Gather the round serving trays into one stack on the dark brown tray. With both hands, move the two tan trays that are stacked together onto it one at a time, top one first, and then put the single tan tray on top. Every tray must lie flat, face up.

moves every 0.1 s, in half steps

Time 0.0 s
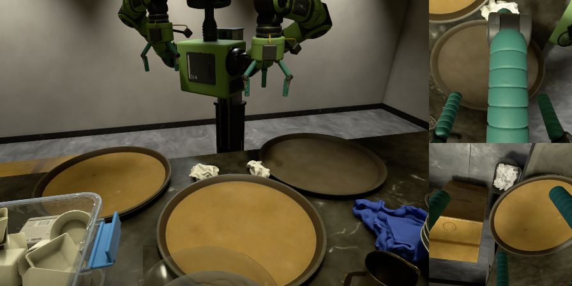C527 R454549482500600500581500442102e418506541 L531557431500600500419500558102e577515481

hold
R490506498 L508512506
R476516495498502500491 L520532518500500500491
R454528493496508496500 L539560533500498502500
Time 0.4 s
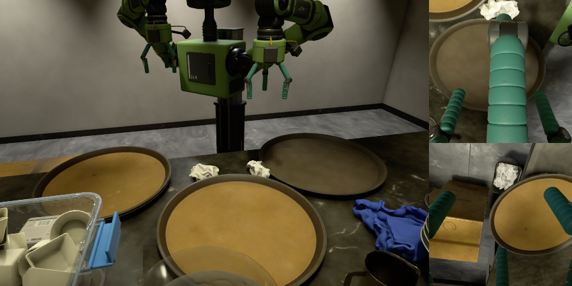C527 R452550482500600499581500441093e417506541 L533559432500600500419500558093e578516482

R438540491492516494500 L555584545502496502500
R436540491490520492490 L553586547502494504489
R448534491490520492500 L539572539
R464524493492516492500 L527552527502496502500e532606497
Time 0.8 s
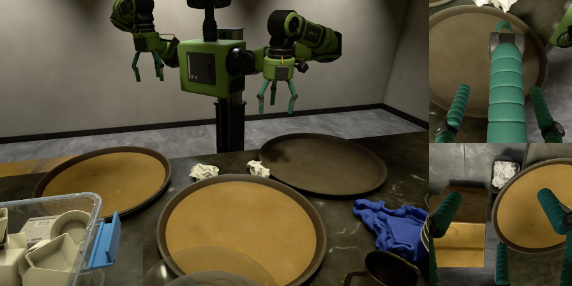C527 R443556480504600494574493434083e408509544 L541572439497600500417498556082e590535484

R472518495494514494500 L518538520e518574498
R476514495494514494500 L514532516e518528514
R476514497494514494500 L514532516
R476514495494514494500 L518532518500498500500
